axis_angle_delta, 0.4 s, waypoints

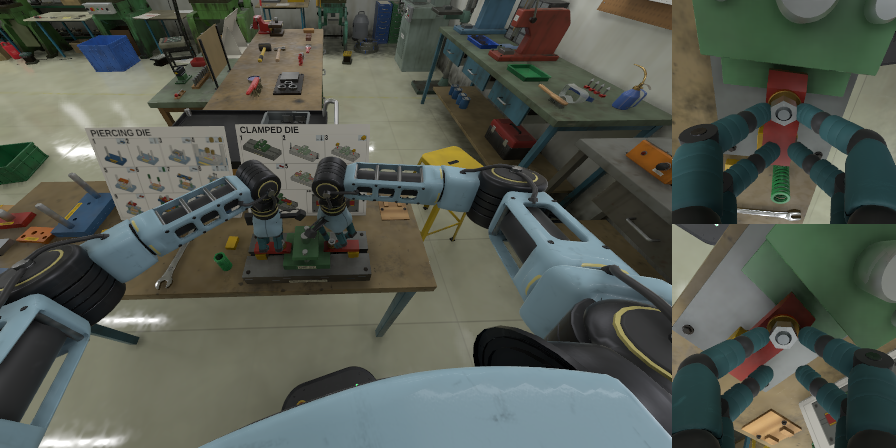R 471 -125 104, 4 -7 -100, 85 53 0, 22, tips 18 -19 131, 19 19 131, -19 18 131, -19 -17 131. L 500 48 103, 1 8 -100, -99 15 0, 16, tips 18 16 131, 19 -16 131, -19 -11 129, -19 11 129. Base. Camera 127 -22 624, 59 -18 -79, -28 -96 0

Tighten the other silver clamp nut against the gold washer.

right position: 0.4 0.2 0.1; rotation: 0.01 0.00 1.00 12.9; gripper: 0.0; thumb: 0.0 1.1 -0.4; index: 0.0 -1.6 -0.6; middle: 0.0 -1.7 -0.6; ring: 0.0 1.7 -0.7
left position: 1.1 -0.5 0.0; rotation: 0.00 0.00 -1.00 32.9; gripper: 2.5; thumb: 0.0 0.6 0.0; index: 0.0 -0.5 0.0; middle: 0.0 -0.4 0.0; ring: 0.0 0.4 0.0
base: 0.0 0.0 0.0
